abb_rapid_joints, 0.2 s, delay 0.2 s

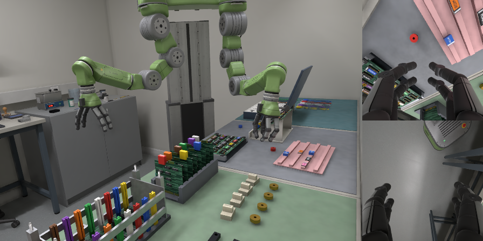R joints 65 -30 74 68 121 147 0, 228 -519 140, 0 0 -100, 57 82 0, 126, tips 18 -74 147, 18 74 147, -18 74 147, -18 -74 147. L joints 1 -8 34 85 134 143 -52, 464 160 79, 0 -17 -99, 100 3 0, 24, tips 19 20 147, 18 -20 146, -18 -20 147, -18 20 147. Torso joints 820. Base. Camera 1348 -353 425, -95 19 -26, 21 98 -6
T_ROB_R: MoveAbsJ [65.3,-30.3,73.8,68.5,120.8,146.7,0.3], vmax, fine, tool0;
T_ROB_R: g_MoveTo 126.1;
T_ROB_R: Set_thumb [18.4,-73.8,146.7];
T_ROB_R: Set_index [18.4,73.7,146.7];
T_ROB_R: Set_middle [-18.4,73.7,146.7];
T_ROB_R: Set_ring [-18.4,-73.7,146.7];
T_ROB_L: MoveAbsJ [0.7,-7.6,33.8,84.6,133.9,143.2,-51.5], vmax, fine, tool0;
T_ROB_L: g_MoveTo 24.1;
T_ROB_L: Set_thumb [18.6,20.0,146.8];
T_ROB_L: Set_index [18.4,-20.1,146.5];
T_ROB_L: Set_middle [-18.4,-20.0,146.5];
T_ROB_L: Set_ring [-18.4,19.7,146.7];
Set_torso [819.9];
Set_base [0.0,0.0,0.0];

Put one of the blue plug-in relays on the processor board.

T_ROB_R: MoveAbsJ [65.4,-30.4,73.8,68.6,120.8,146.7,0.3], vmax, fine, tool0;
T_ROB_R: Set_middle [-18.4,73.6,146.7];
T_ROB_L: MoveAbsJ [13.9,7.6,24.3,76.4,141.8,132.7,-31.0], vmax, fine, tool0;
T_ROB_L: g_MoveTo 24.3;
T_ROB_L: Set_thumb [18.7,19.6,146.7];
T_ROB_L: Set_index [18.4,-19.7,146.4];
T_ROB_L: Set_middle [-18.4,-19.7,146.7];
T_ROB_L: Set_ring [-18.4,19.7,146.9];
